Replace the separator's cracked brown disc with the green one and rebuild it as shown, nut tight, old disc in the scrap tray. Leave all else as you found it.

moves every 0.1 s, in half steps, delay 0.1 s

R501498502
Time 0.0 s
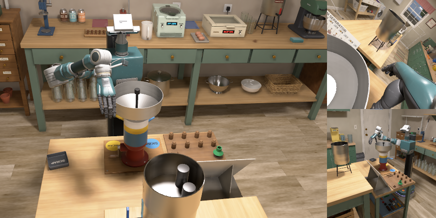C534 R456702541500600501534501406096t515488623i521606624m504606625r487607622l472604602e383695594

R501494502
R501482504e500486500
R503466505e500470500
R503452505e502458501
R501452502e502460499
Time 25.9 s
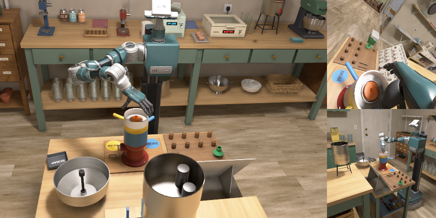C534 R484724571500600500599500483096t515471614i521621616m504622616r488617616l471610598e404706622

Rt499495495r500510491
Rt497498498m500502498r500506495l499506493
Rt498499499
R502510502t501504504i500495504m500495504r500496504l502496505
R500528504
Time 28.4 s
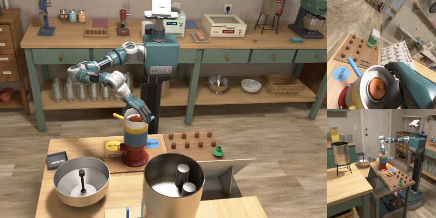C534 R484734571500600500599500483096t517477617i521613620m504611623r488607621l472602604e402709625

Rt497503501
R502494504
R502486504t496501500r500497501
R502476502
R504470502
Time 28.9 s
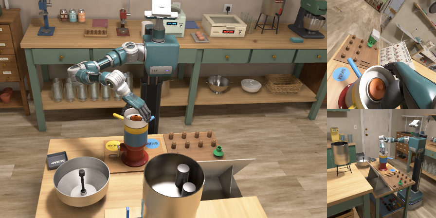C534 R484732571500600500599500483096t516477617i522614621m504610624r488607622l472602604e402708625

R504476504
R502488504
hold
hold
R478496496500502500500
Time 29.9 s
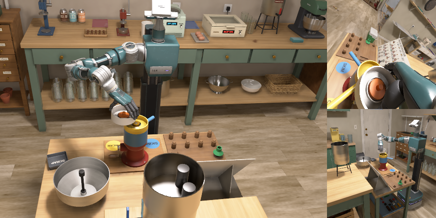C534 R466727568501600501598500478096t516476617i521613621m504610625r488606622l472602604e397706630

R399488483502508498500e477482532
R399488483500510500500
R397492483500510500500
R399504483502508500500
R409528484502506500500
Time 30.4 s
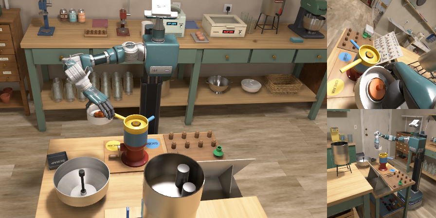C534 R438725562503600502595498470096t516476617i521613621m504610625r488606622l472602604e391702639

R423554487500506500500
R450580494500504502500
R474594496500504502500
R492602499
R500604502
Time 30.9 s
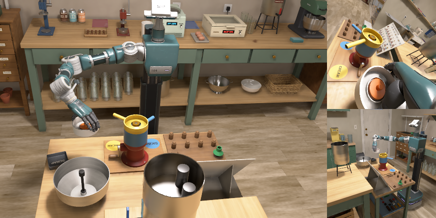C534 R423744559503600503594498466096t516476617i521613621m504610625r488606622l472602604e390705643

R502606502
R502606502e507526493
R502604502e509526491
R502602502e511528487
R504600502
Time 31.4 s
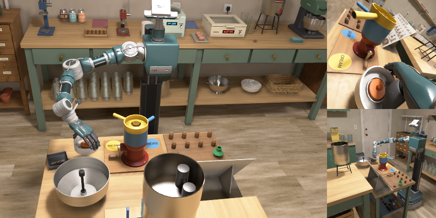C534 R423773559503600503594499466096t516476617i521613621m504610625r488606622l472602604e390711643

R502592502
R502572502
R502550502
R502534502t497503500i499487504m502491501r500497501
R504526502t499502501i499491503m501493501r500498501
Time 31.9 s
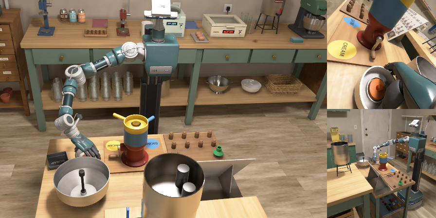C534 R423793559503600503594499466096t516476617i521613621m504610625r488606622l472602604e394719640

R502516502t499501500i500497501m500498500r500499500
Rt499500500i500501500m500501500r500501500
Rt499500499i500502499m500501499r500502499l500502499
Rt497498499i500501499m500501499r500502499l500503498
Rt497497499i500501499m500502499r500502498l500503498
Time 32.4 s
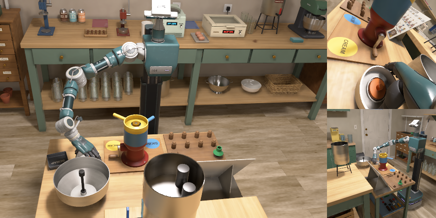C534 R423796559503600503594499466096t516475616i521615620m504612624r488608621l472603603e395721640

R502498502t498494496i499506495m500506495r500507496l501504497
Rt500493493i500508493m500511491r500513491l500511492
Rt501495495i500506495m500509493l500511492
Rt501500499i500502498m500505496l499513490
R502484502t501500500i500502498m500504497r500506496
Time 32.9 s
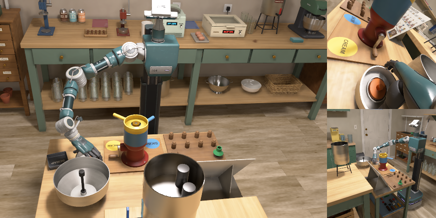C534 R423796559503600503594499466096t515467609i521622613m504622615r488621613l473611597e395721640

R502460502t500501502r500504497
R502432502m500502498l499505495
R502412504t500501501l499504496
R502398504
R502392504
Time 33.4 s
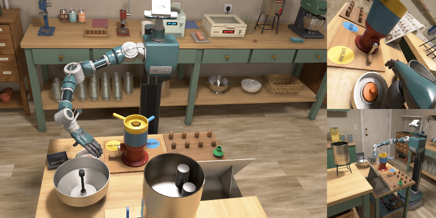C534 R423781559502600503594499466096t515468612i521624612m504625613r487625609l471620589e392716642

R502390502e490462505
R502390502
R508390505500498500500
R515392507500496500500
R537402509500494500500
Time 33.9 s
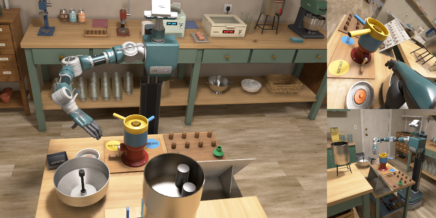C534 R424752559502600502594499467096t516469612i521624612m504625613r488625609l471621588e389707644

R563418514500490500500
R587442518500484500500
R601468521498482500500
R609488522498480502500
R609496522498480502500e521504466
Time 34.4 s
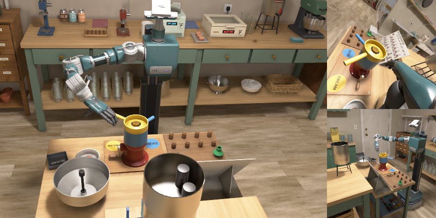C534 R444736563501600502598499479096t516469612i521624611m504625613r487625609l471621588e391705639

R611498522498480500500
R610498524498482500500
R606500523500482500500
R603500521500482500500
R587500518498484500500
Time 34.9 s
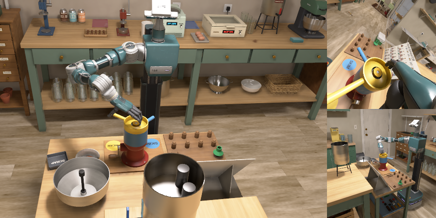C534 R472736569500600501600500496096t516469612i521624611m504625613r487625609l471621588e399708629

R565498516498488500500
R537498511
R514500505500498500500
R504500502
hold
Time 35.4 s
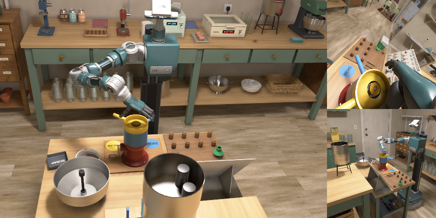C534 R484736571500600500600500504096t516469612i521624611m504625613r487625609l471621588e405710622

Ri500501500l500499501
R502508504t500501501r500498502l501498502
R500524504t500505503i500499501m500499501
R500534504t500502501i500497502m500498502
R500532504t500502501m500499500r500497502l500497503
R502524504t500504503i500497502m500498501r500496503l501496503
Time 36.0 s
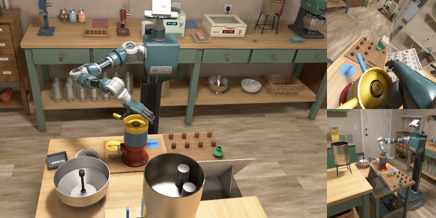C534 R484740571500600500600500504096t515472613i521624612m504624614r488624611l471619590e405712623

R502512502t500503502i500496504m500495504r500494504l500496504
R502506502i500496503r500495504l500496503
Rt500496498i500495504m500496504r500495504l500497503
Rt499496497i500493504m500495503r500495503l500496504
Rm500494504r500494503l500496503
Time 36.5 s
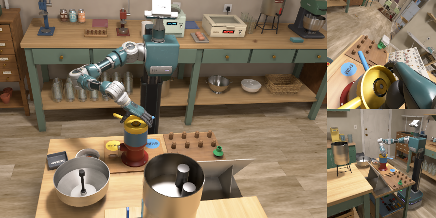C534 R484744571500600500600500504096t516473615i521618617m504619618r488617616l472613595e405713624

R502498502i500498501m500494503r500494503l500495503
Rt500499499i500501499m500495503r500495503l500495504
Rm500495503r500496503l500494504
Rm500495503r500495502
Ri500501500m500495503r500494501
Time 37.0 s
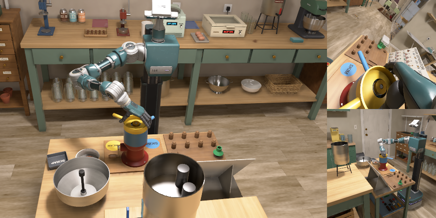C534 R484744571500600500600500504096t515469612i521615618m504611623r488609621l472605602e405713624

Rt500502502i500499501m500499500r500501499l500503498
Rt500506503i500496501m500499499
Rt500510506i500494502m500498499
Rt500508505m500497500
Rt500506503m500495501r500499500
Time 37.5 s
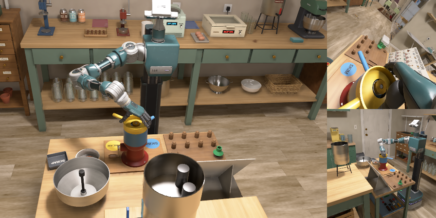C534 R484744571500600500600500504096t515472614i521612619m504610623r488608621l472603603e405713624

Rt499507502i500492504m500490503l499500500
Rm500489503
Rt498504501i500491504r500496501
hold
Ri500489504m501489502
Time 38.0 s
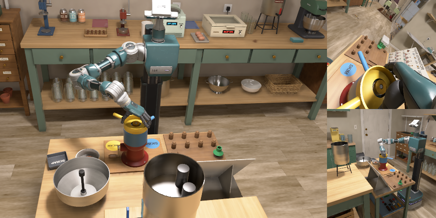C534 R484744571500600500600500504096t516478617i521613620m503610624r488607621l472601604e405713624

hold
R502494502
R502484502e498486498
R502474502t496502500i499490503m501488502e498484498
R502472504
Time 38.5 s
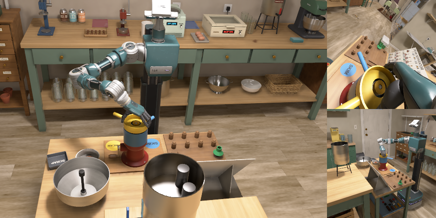C534 R484742571500600500600500504096t517478617i522613620m504610624r488606621l472601604e404712623

R504478504
hold
hold
hold
R495476506500498500500
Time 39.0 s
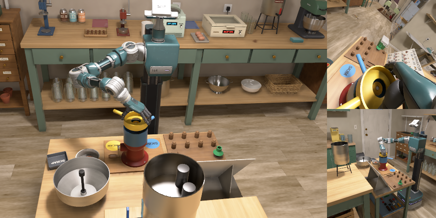C534 R484739571500600500600500504096t516478617i521613620m504610624r488606621l472602604e405711623

R487460513500494500500i499490504r501496501
R461468529498482500500
R436488546500472500500
R421496555500466500500
R421500557500464500500
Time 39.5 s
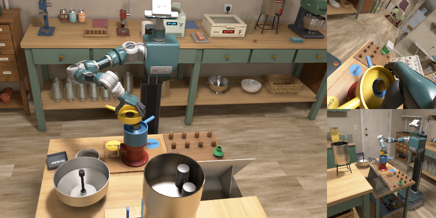C534 R473733578501600500598500519096t516478617i521613620m504610625r488606621l472602604e400708627

R423510557500464502500
R423524555502464502500
R433548548502470502500
R448572538502476500500
R470590523502486500500
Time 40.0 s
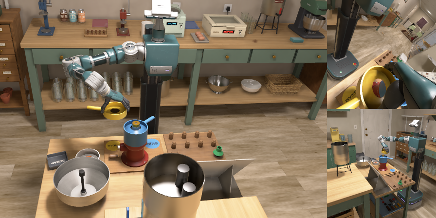C534 R453740591501600500588500547096t516478617i521613620m504610625r488606621l472602604e390706641

R485600511500494502500
R496604504500498502500
R500602502e502516500
R502602502
R502600502
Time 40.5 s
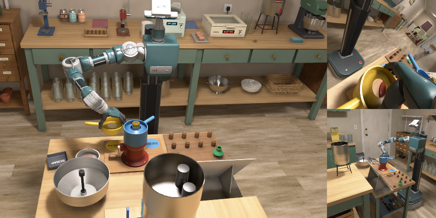C534 R450768593500600501586499552096t516478617i521613620m504610625r488606621l472602604e389710645

R502598502
R502588502
R502568502
R502548502
R502534502
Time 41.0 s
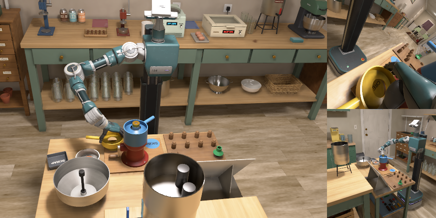C534 R450791594500600501586499552096t516478617i521613620m504610625r488606621l472602604e392718644

R502526502t499502501i500492503m500491501r501497501l500501500
R502516502t499501500i500497501m500497500r500499500
Rt499500500i500501500m500501500r500501500
Rt499499499i500501499m500501499r500502500
Rt501497498i500501499m500501499r500502500l500501499
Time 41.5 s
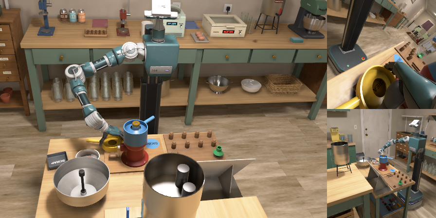C534 R450796594501600501586499552096t517478617i522616619m504612624r488607621l472602603e393720643

Rt499497498i500501499m500501499r500502499l500502499
Rt498494496i499505496m500506495r500506496l500506496
Rt497494496i499506495m500512491r500511493l500510493
Rt498494496m500509493r500509494l500512490
R502496502t500498498m500505496r500509494
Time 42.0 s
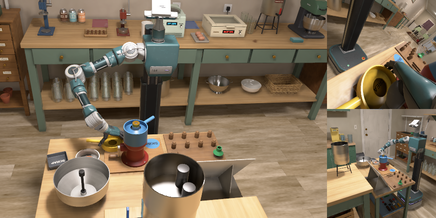C534 R450796594500600501586499552096t515470612i521621614m504621617r488616616l472609599e393720643

R502478502t500498498i500503498m500503497r500508494
R500456502t501501501m500502498
R493432507l499504496
R487418513t500501501
R482408517
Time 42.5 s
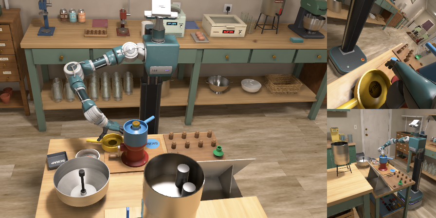C534 R449785594500600500586500552096t515469612i521624612m504625613r488626609l472615594e391717644

R482402519l499504496
R497400516500506500500
R517402512500514500500
R546418504500522500500l499504496
R573434496500528500500e503492488
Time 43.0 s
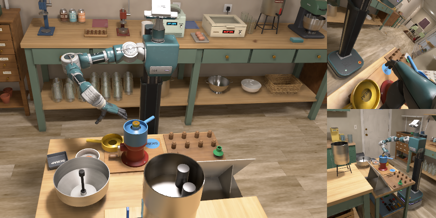C534 R449760598500600500589500546096t515469611i521625612m504625613r488626609l472617592e386706651

R585450487500534500500
R586458480500536500500
R579464467500536498500
R572462454500536498500
R564462439500536498500
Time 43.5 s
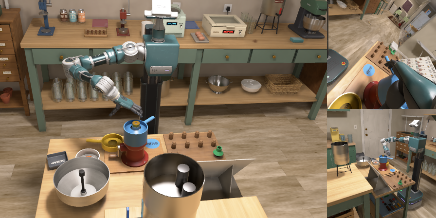C534 R470747591500600500599500516096t515469611i521625612m504625613r488626609l471620589e390708643

R556464431500536500500
R549470428500534500500
R542480431498530500500e536498451
R528502454498520500500e523500472
R514522479498510500500
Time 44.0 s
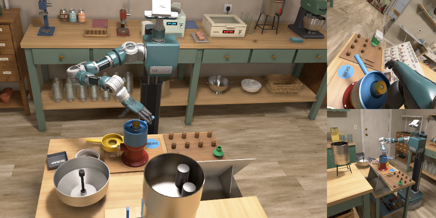C534 R483740572500600500599500486096t515469611i521625612m504625613r488626609l471620589e400711628

R504524496
hold
hold
hold
R500516504t500501500i500499500m500499500r500498502l500499501
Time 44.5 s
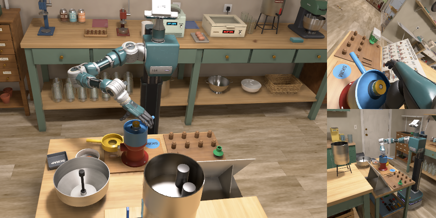C534 R484744571500600500599500483096t515469611i521625612m504625613r488626609l471620589e402712626

R498530504t500504503i500497502m500498501
R500534504t500501500i500499500m500499500
R502530504t500504502i500498501m500499500r500495504l501497503
R502520504t500502502i500497503m500496504r500495504l501495504
R502510502t500502502m500496504r500494504l500495505
